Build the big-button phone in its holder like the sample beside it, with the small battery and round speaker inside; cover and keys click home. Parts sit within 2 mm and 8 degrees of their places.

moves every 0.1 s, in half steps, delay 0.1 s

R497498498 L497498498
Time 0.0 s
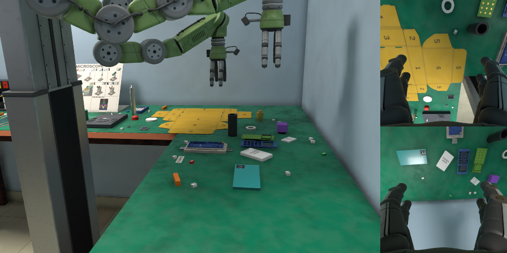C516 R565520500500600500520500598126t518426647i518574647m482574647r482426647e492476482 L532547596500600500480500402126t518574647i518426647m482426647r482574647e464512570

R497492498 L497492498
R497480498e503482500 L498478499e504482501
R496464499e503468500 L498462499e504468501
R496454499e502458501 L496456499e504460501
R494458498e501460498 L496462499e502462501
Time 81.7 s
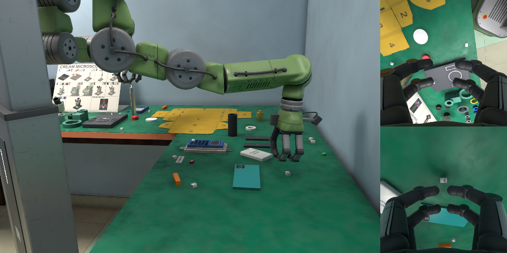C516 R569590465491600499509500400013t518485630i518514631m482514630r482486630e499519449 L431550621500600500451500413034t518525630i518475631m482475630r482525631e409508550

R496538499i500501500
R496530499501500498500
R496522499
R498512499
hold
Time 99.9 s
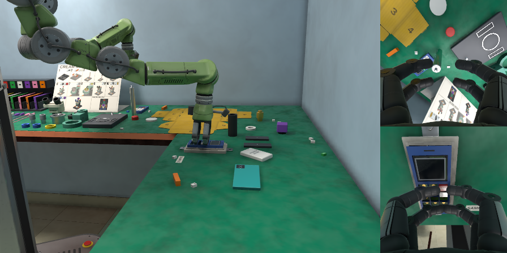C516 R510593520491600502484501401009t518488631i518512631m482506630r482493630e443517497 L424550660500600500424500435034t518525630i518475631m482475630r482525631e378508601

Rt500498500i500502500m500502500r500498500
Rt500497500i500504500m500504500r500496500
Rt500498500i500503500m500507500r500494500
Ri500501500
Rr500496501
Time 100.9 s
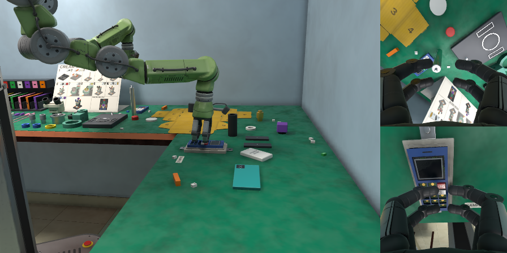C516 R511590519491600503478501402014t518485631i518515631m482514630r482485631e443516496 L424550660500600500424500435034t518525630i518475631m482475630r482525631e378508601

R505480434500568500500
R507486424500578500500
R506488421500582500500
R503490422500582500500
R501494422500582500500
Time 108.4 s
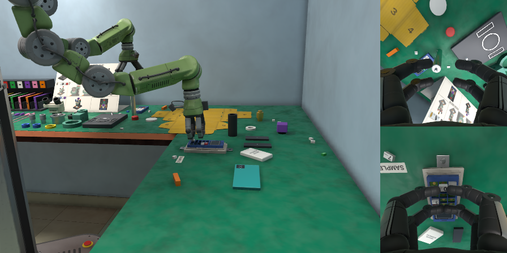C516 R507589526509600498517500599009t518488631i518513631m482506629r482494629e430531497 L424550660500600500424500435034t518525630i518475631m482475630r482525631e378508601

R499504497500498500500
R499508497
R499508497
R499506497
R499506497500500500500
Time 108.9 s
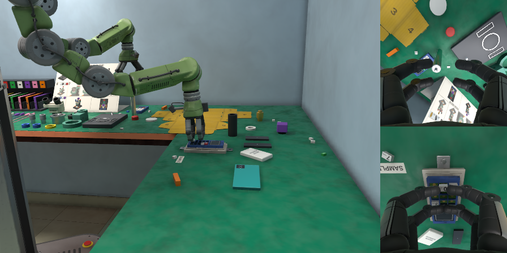C516 R507591525509600498516500599009t518488631i518513631m482506629r482494629e430531497 L424550660500600500424500435034t518525630i518475631m482475630r482525631e378508601

R498506499
R498504499
hold
hold
hold
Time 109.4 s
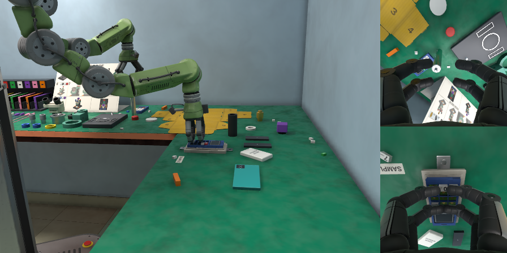C516 R507592526508600498516500599009t518488631i518512631m482506629r482494629e430531497 L424550660500600500424500435034t518525630i518475631m482475630r482525631e378508601

Rt500503498i500494497m500498499r500502499
Rt500501500i500498500m500499500r500501500
Rt500499500i500501500m500501500r500499500
Rt500498500i500502500m500501500r500499500
Rt500498500i500503500m500502500r500498500
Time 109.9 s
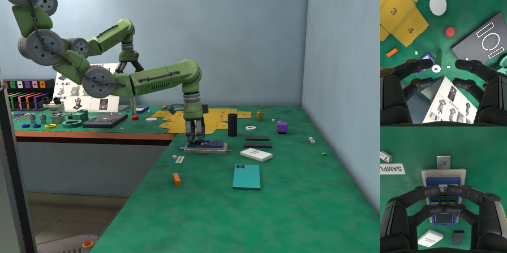C516 R507592525508600498516500599009t518487631i518512631m482507630r482493630e430531497 L424550660500600500424500435034t518525630i518475631m482475630r482525631e378508601

Rt500497500i500504500m500503500r500497500
Ri500504500
hold
Ri500503501
hold
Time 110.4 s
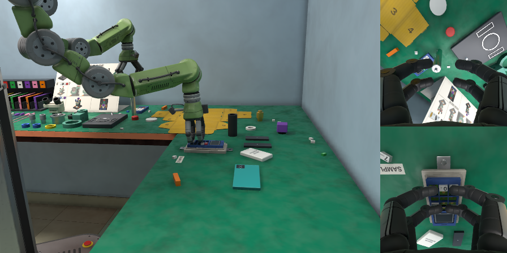C516 R507592525508600498516500599017t518484631i518517631m482510630r482490630e430531497 L424550660500600500424500435034t518525630i518475631m482475630r482525631e378508601

hold
R499492497
R498484495500502500500
R485476482500514500500i500499500m500503500r500497500
R471472464500528500500t500501499i500497499m500504500r500496500
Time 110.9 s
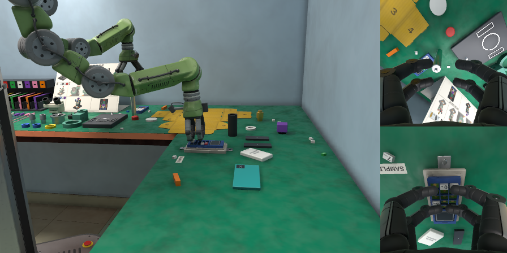C516 R507590525508600498517500599018t518484631i518518632m482511630r482490630e430531497 L424550660500600500424500435034t518525630i518475631m482475630r482525631e378508601

R452474440500542500500m500503501r500496501
R440478425500552500500m500502501
R441488423500554500500
R449494435500548500500
R463504450500536500500i500499500
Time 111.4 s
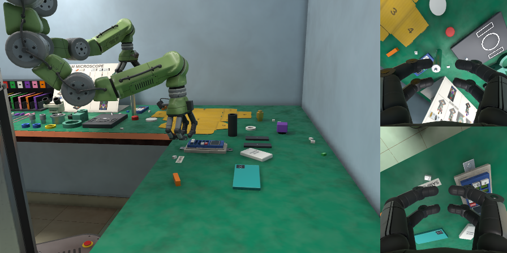C516 R494585509508600496555499584015t518485630i518516631m482514631r482486631e418535489 L424550660500600500424500435034t518525630i518475631m482475630r482525631e378508601

R476510466499524502500
R487508483499512502500
hold
hold
R498500499
R498504499t500499500i500501500m500502500r500498500
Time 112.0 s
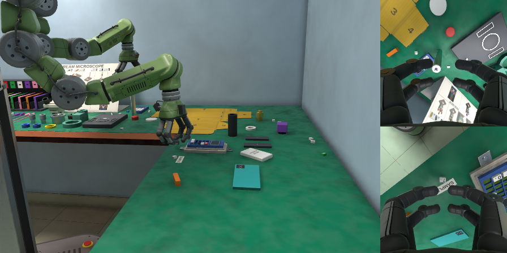C516 R490586503507600494567500574014t518485630i518515631m482514631r482486631e412537486 L424550660500600500424500435034t518525630i518475631m482475630r482525631e379508601

R500524496500502500500
R501544492500504500500
R501546492500504500500
R502538494500504500500
R501530496
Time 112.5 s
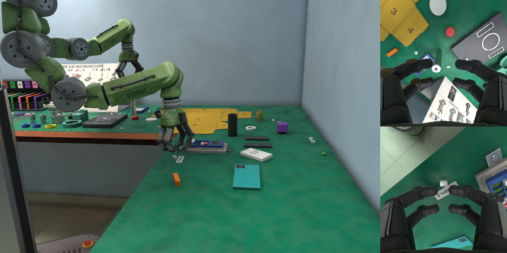C516 R490594502506600494569500573016t518484630i518516631m482516631r482484631e412539486 L424550660500600500424500435034t518525630i518475631m482475630r482525631e379509601

R499522497
R496514499
R498504499
hold
hold
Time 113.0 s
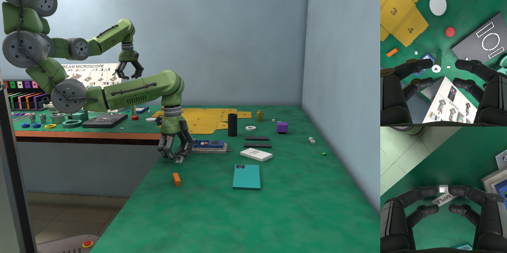C516 R490599501506600494569500572016t518484630i518516631m482516631r482484631e412540486 L424550660500600500424500435034t518525630i518475631m482475630r482525631e379508601

Rt500503500i500497500m500497500r500503500
Rt500505500i500495500m500495500r500505500
Rt500505500i500495500m500495500r500505500
Rt500504500i500495500m500495500r500505500
Rt500498500i500499499m500495500r500505500
Rm500495500r500505500
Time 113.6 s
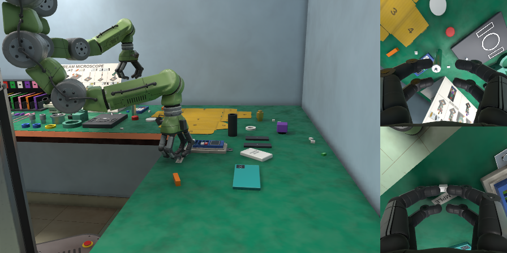C516 R490599501506600494569500572009t518488631i518513632m482510631r482490631e412540486 L424550660500600500424500435034t518525630i518475631m482475630r482525631e379508601

Rm500495500r500505500
Rt500502499i500497499m500499499r500501499
Rt500505498i500494498m500496497r500504497
Rt500505498i500494497
Rt500505498i500493497
R499492497
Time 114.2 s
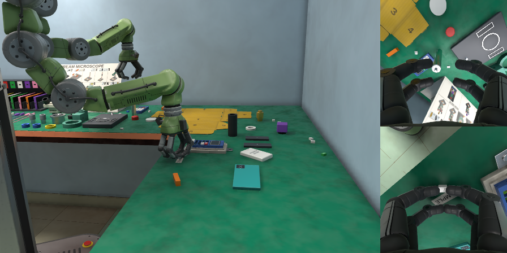C516 R490599501506600494569500572009t518487631i518511631m482506630r482494630e412540486 L424550660500600500424500435034t518525630i518475631m482475630r482525631e379508601

R498482499
R502462505501496498500
R512446515501490498500
R529442538500476500500
R546450561499460502500
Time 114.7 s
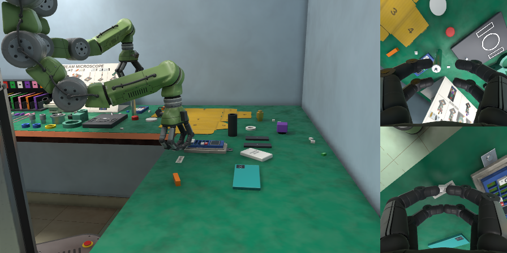C516 R492590504507600495565499576009t518487631i518512631m482506630r482494630e413538486 L424550660500600500424500435034t518525630i518475631m482475630r482525631e379508601

R559470577500450500500
R562490580500448500500
R556504574500454500500
R547512564501460498500
R530518545501470498500
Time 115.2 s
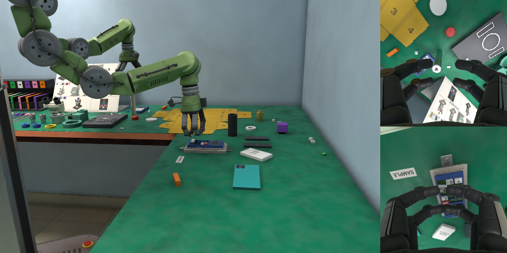C516 R507586524508600497528501596009t518487631i518512631m482506630r482494630e429531495 L424550660500600500424500435034t518525630i518475631m482475630r482525631e379509601

R519518528503480499500
R509512512
R503504503
hold
hold
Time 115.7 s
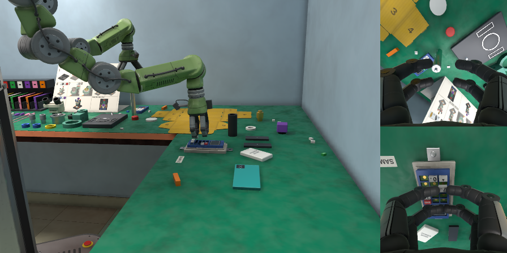C516 R511589529508600499516500599009t518487631i518512631m482506630r482494630e435529499 L424550660500600500424500435034t518525630i518475631m482475630r482525631e378509601

R497504497500500500500
R497508497
R498510499
R500508500
R498508499
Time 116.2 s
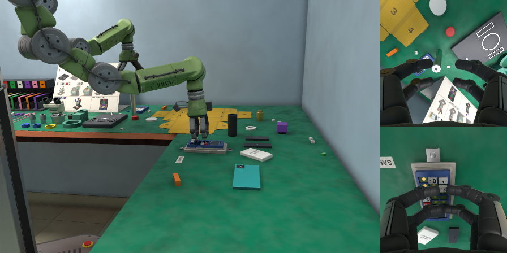C516 R511591529508600499516500599009t518487631i518512631m482506630r482494630e435529499 L424550660500600500424500435034t518525630i518475631m482475630r482525631e378508601

R497508497
R497506497
hold
hold
R498496499
R498490499
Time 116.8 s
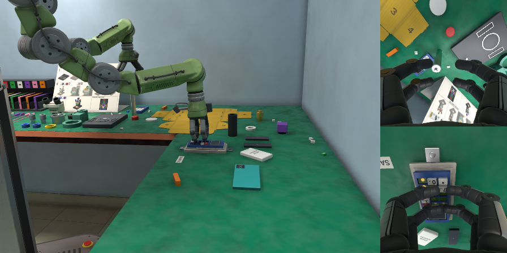C516 R511592529509600499516500599009t518487631i518512631m482506630r482494630e435529499 L424550660500600500424500435034t518525630i518475631m482475630r482525631e378509601

R499486497
R499484497
hold
hold
hold
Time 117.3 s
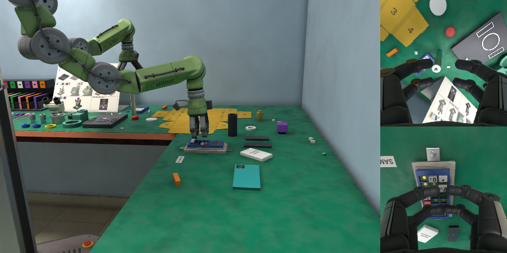C516 R511590529509600499516500599009t518487631i518512631m482506630r482494630e435529499 L424550660500600500424500435034t518525630i518475631m482475630r482525631e378508601

R498498499
R498498499501500503500
R499502497
R499506497502500501500
R499508497502500501500
R499508497
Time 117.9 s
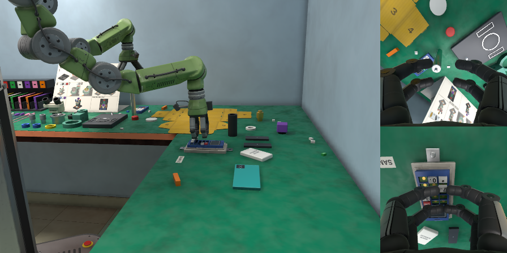C516 R511591529507600499516499599009t518487631i518512631m482506630r482494630e435528499 L424550660500600500424500435034t518525630i518475631m482475630r482525631e378508601

R498508499
R498510499
hold
hold
hold
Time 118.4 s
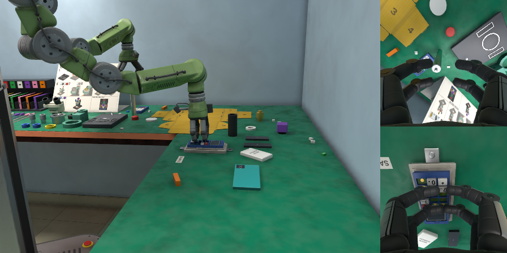C516 R511593530507600500516499599009t518487631i518512631m482506630r482494630e435529499 L424550660500600500424500435034t518525630i518475631m482475630r482525631e378508601

Rt500503499i500494497 L476496519502490501500t500497500i500503500m500503500r500497500
Rt500501500i500498499m500499500r500501500 L453496540503478503500t500491500i500509500m500508500r500492500
Rt500499500i500501500m500501500r500499500 L439512567504466506500t500499500i500502500m500501500r500499500
Ri500502500 L439532586506460507500t500498499i500504498m500504498r500496498
Rt500497500i500503500m500502500r500498500 L450556595506460507500t500499500i500504500m500504500r500496500
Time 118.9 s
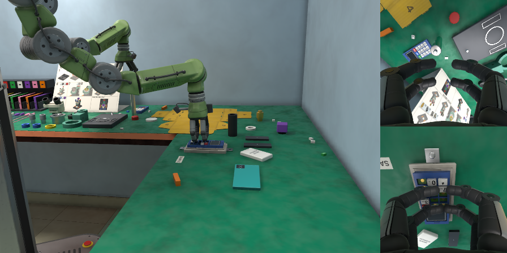C516 R511593529507600500516499599009t518487631i518512631m482507630r482493630e435529499 L414552670497600502437499422025t518521631i518480631m482479630r482521631e377508604

Rt500497500i500503500m500507500r500493500 L467572590506466507500t500497500i500505500
Rt500499499 L481582570505474504500t500497501i500504501m500504501r500496501
R499498497t500501499 L490578545506482502500t500496500m500503500r500497500
R498490495 L494566521t500496500
R497482490 L497548508504498501500t500500499i500503499m500503499r500497499e502526505
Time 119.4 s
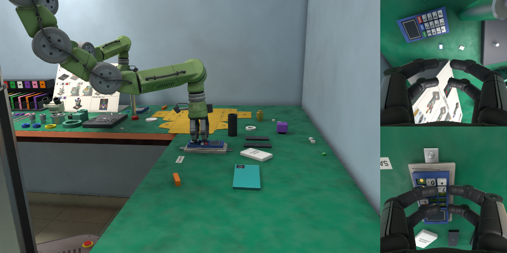C516 R511593530507600500516499599014t518485630i518515631m482514630r482486630e435529499 L408571689492600502458499409015t518516631i518485631m482485630r482515631e379513617

R500472472500506500500 L500524500t500498499i500506497m500506498r500494498
R500466449501512503500i500500499 Lt500500499i500501499m500501500r500499500
R499454421501518503500 Lt500499501i500498501m500499501r500502501
R495448402500522504500
R493444397499524504500
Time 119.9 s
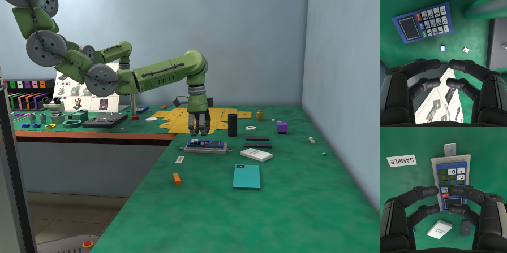C516 R511584517506600500526499597014t518485630i518515630m482514630r482486630e434530495 L408576690492600503458500409012t518515630i518487630m482487630r482513630e379516618

R491442397499524504500
R487442395500526504500 L499500497m500499500
R483442396500526504500
R480444397499524504500
R478442398499524504500
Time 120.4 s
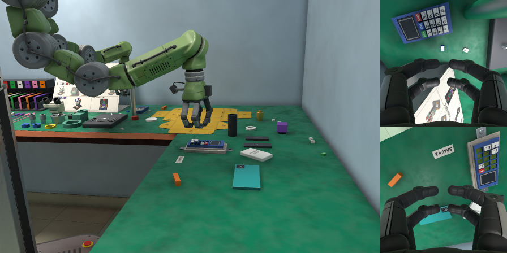C516 R507568490503600500547499588014t518485630i518515630m482514630r482486630e432527485 L408576690492600504458500409013t518515631i518486631m482486630r482514631e379516618

R474442397500526504500
R473444400500524504500
R473450411500522504500
R474456425500518504500
R479466441499514502500
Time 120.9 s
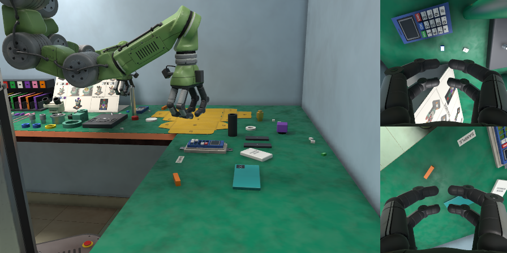C516 R501554466501600500565499576014t518485630i518515630m482514630r482486630e429520476 L408576690492600504458500409013t518515631i518486631m482486630r482514631e379516618

R484476458499510502500
R489488477499506502500 L498498499
hold
hold
hold
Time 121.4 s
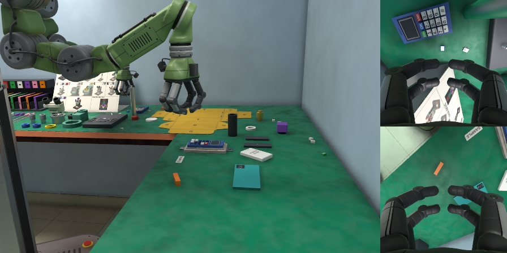C516 R498550458500600500569500572014t518485630i518515630m482514630r482486630e428515473 L408576690492600504458500409013t518515631i518486631m482486630r482514631e379516618

L495524502501496498500
L491550507501492498500
L490570505
L495574502
L498566499
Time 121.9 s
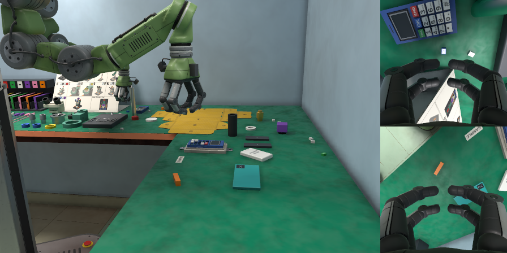C516 R498550458500600500569500572014t518485630i518515630m482514630r482486630e428515473 L406588691492600503461500408013t518515631i518486631m482486630r482514631e379519619

L498550499
L499534497
L499524497
L499512497
L498502499
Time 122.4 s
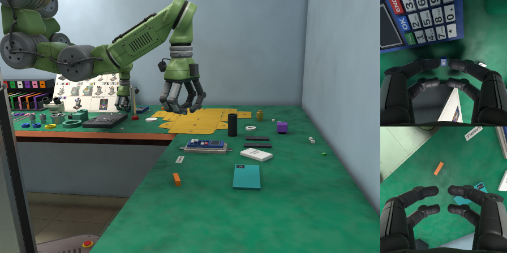C516 R498550458500600500569500572014t518485630i518515630m482514630r482486630e428515473 L406599691492600503461500408013t518515631i518486631m482486630r482514631e379522620

L498498499500498500500
hold
hold
Lt500497500i500503500m500503500r500497500
Lt500495500i500505500m500505500r500495500
Lt500495500i500505500r500495500
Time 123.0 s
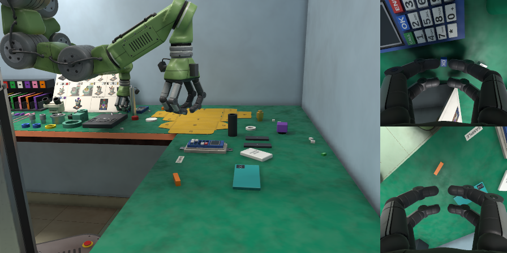C516 R498550458500600500569500572014t518485630i518515630m482514630r482486630e428515473 L406599691492600503462500407012t518514631i518486631m482486630r482514631e379522620

Lt500496500i500505500m500505500r500495500
Lt500501500i500501500m500505500r500495500
Lt500501499m500505500r500495500
Lt500499498i500503498m500501499r500499499
Lt500496498i500506497m500503497r500497497
